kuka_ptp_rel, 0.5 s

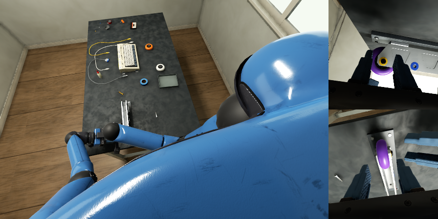R joints -47 5 99 -14 -98 64, 396 45 130, 24 -9 -97, 34 94 0, 50. L joints 10 16 52 50 -102 -125, 428 105 62, -29 -81 -50, 94 -34 0, 40. Torso joints 800. Base. Camera 83 -33 905, 37 -23 -90, -52 -85 0

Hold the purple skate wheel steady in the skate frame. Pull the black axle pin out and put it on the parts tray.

R: PTP_REL {A1 1.36, A2 0.58, A3 -5.24, A4 0.23, A5 4.86, A6 -0.24}
R: GRIP(40.2)
L: PTP_REL {A1 -2.39, A2 -0.34, A3 -0.70, A4 0.84, A5 2.15, A6 0.74}
L: GRIP(16.6)
